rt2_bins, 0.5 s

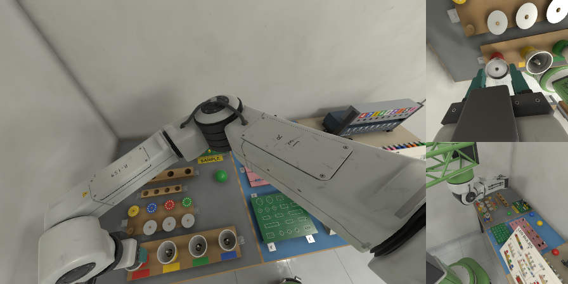R 647 326 93, 0 0 -100, -41 -91 0, 55. Base. Camera 506 153 617, 53 -35 -77, -55 -83 0

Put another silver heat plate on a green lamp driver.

0 160 106 128 128 128 128 106 128 128 128
